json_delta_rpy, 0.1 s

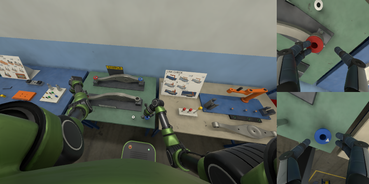R 404 -42 74, 0 0 -100, 50 -86 0, 67, tips 0 -43 146, 12 42 147, -12 42 147. L 513 649 130, 3 -3 -100, -46 88 -4, 62, tips 0 40 146, 12 -39 146, -12 -38 146. Base. Camera 100 7 956, 54 7 -84, 13 -99 0

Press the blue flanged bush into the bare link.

{"right": {"position": {"x": 0.9, "y": 1.0, "z": 0.0}}}
